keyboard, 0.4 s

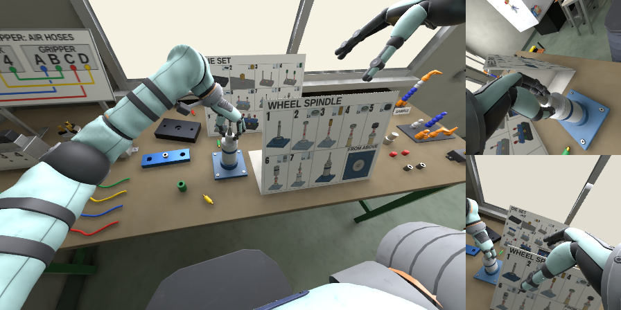R 218 106 298, -47 88 -1, -1 0 100, 81, tips 13 -10 103, 18 89 104, 3 90 105. L 3 332 335, -1 100 0, -99 -1 13, 21, tips 12 -23 104, 21 -56 105, 6 -56 105. Base. Head -15 44. Camera 492, 3 79 62, 100 -4 0

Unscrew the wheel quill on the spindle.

L> q47 x15
